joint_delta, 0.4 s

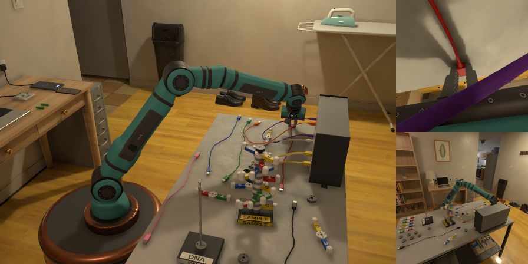R joints -31 32 77 26 60 -71, 825 551 16, -1 44 -90, -100 -1 0, 15. Base. Camera 917 -1151 897, -29 82 -49, 95 32 -2

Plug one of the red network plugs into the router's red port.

R500496479519507508485 B500500500
